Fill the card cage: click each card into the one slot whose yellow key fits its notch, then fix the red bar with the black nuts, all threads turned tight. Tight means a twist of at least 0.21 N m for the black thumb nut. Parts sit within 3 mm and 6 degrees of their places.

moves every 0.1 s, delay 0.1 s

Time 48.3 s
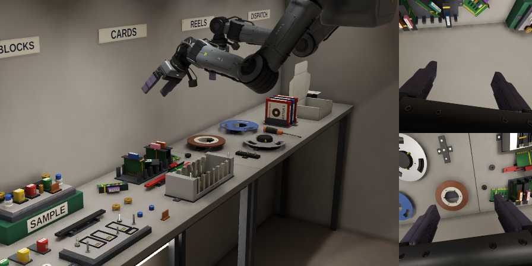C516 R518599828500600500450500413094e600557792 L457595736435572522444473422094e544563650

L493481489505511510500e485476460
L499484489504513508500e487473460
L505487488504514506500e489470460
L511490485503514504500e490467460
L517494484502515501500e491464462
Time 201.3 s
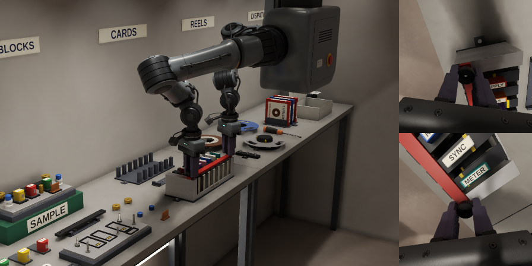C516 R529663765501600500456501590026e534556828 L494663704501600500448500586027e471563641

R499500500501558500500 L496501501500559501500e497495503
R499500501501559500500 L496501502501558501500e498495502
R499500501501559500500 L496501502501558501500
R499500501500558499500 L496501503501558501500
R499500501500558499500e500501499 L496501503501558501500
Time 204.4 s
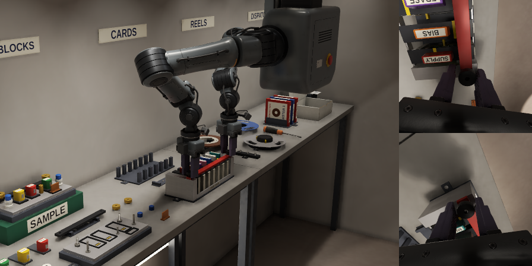C516 R529663765501600500576499435034e536560830 L493663704500600500577500437035e468558644

R500500500500442500500e493484491 L500499499500446500500
R500500500500442500500 L500500500500446500500
R500499501500442500500 L500501500500445500500
R501500500499441500500e494483492 L500500500500445500500e500502500
R500500500499441500500 L500500500500446500500
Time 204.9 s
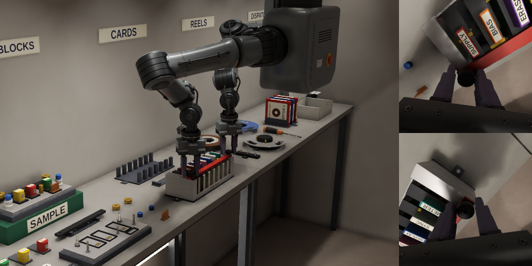C516 R529663765501600500591499541034e532552826 L493663704500600500593500536035e469561642

R499499500500442500500 L500500501500446500500
R500499500500442500500e494484487 L500500500500446500500
R500500500499442500500 L500500500500446500500
R500500500499442500500e499495498 L500500500501446500500e501499499
R500500500500442500500e500499501 L500500500501446500500
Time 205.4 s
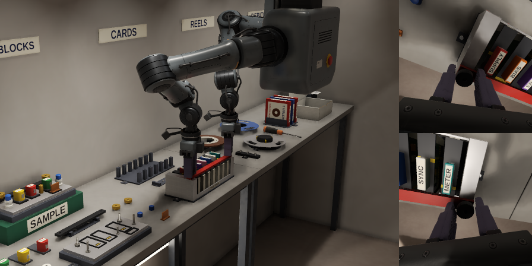C516 R528663765501600500503500600034e529543820 L493663704500600500517500599035e470562642

R500500500500442500500e500501500 L500499500500446500500
R500500500499441500500e500498500 L500500500500446499500
R500500500499442500500e500498500 L500500501500446500500
R499500500500442501500e501502503 L500500500500445500500
R500500500500441500500e500502500 L500500500500445500500
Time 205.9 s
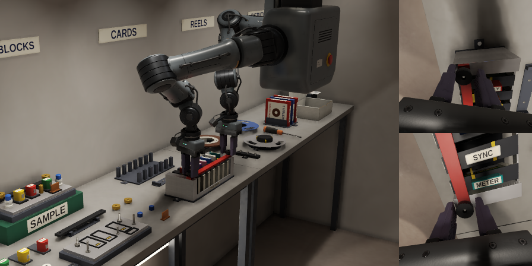C516 R528663765500600500411500546034e529542819 L493663704500600500424499564035e470563641

R501500499500442500500e500500500 L500500499500446500500
R500500500499442500500e500500499 L500500500500446500500
R500500500499442500500e501499502 L500500500500446500500
R500500501500442500500e500499500 L500500500501446499500
R500500500500446500500 L500500500501446500500
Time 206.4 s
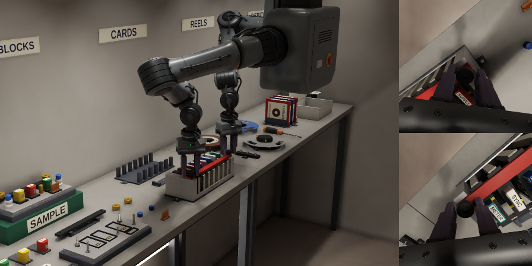C516 R528663765500600500420500441034e529543820 L493663704500600500406500466035e471564641

R500500499500466500500 L500499500500446500500
R500499500500488500466 L500500500500450499466
L500500500500469500500
R500500500 L501500500500489500500
hold
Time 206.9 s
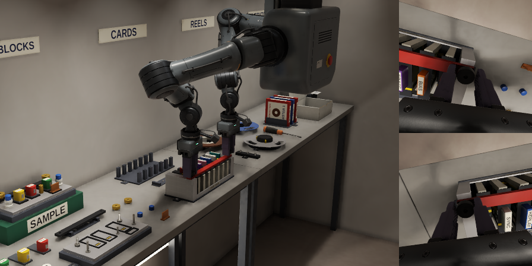C516 R529663765501600500451500413027e529541818 L493663704499600500458500409032e472566639

L500500501
hold
R500500500500504500500 L500500501500504500500
R500500500500525500500 L500500501500525500500e498496501
R500501500500547500500 L500500501500547500500
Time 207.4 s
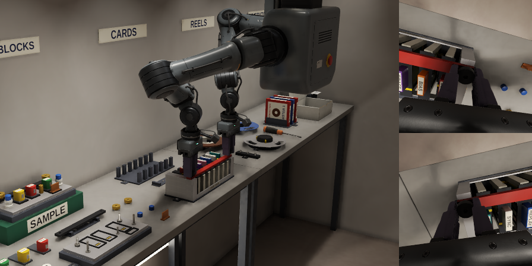C516 R529663765501600500444500417026e529541818 L493663704500600500452500412027e472566639

R500501500500557500500 L500500501500557500500
R500501500500559500500 L500500500500558500500
R500501500501558500500 L499500500500558500500e499496503
R500501500501558499500 L499500500500559500500
R500501500500558499500 L498500500500559500500
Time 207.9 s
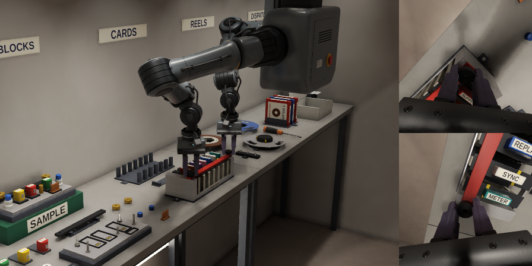C516 R529663765500600500401500511026e531549825 L494663704500600500400500501027e471565640

R500501500500558499500e506514508 L498500500500558500500e498496502
R500501500500558499500 L497500500500558501500
R500501500500559499500 L497500500500558501500
R500501500500559499500 L497500500500558501500
R500501500500558499500 L496500501500559501500e498496502
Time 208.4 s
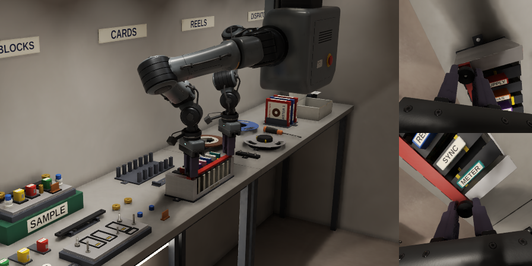C516 R529663765500600500466500594026e535558829 L494663704500600500458500591027e471563641

R500501500500558499500 L496500501500559501500e497494504
R500501500500558499500 L496500502500558501500e497495504
R500501500500558500500e501503501 L496500502500558501500e498497503
R500501501500559500500e499498500 L496500503500558501500e498497503
R500501501500559500500e502503501 L496500503501558501500e498496503
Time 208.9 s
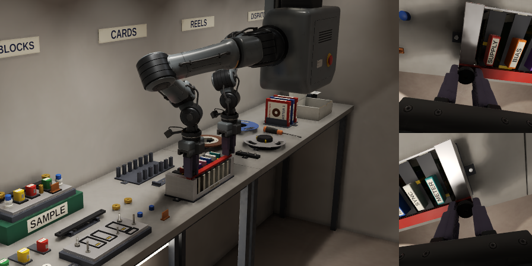C516 R529663765500600500570500572026e537564831 L494663703501600500563500577027e470561642

R500501501500558500500e500500500 L497500503501558501500
R500501501500558499500 L497500504501558501500
R500501501500559499500e500501499 L497500504501559501500
R500501501500559500500e498496499 L498500504501559501500
R500501501500558500500e500500500 L498500504501558500500
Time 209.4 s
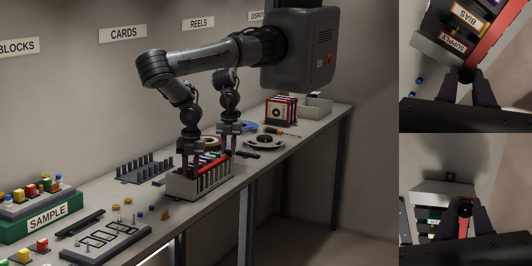C516 R529663765500600500595500468026e537565832 L493663703500600499597500477027e469559643

R500501501500558499500e500501499 L499500504501558500500
R500501501500559499500e501503500 L499500504501558500500
R500501501500559499500 L500500503501558500500
R500501501500554499500 L500500503501554500500
R500501501500533500500 L500500503501534500500
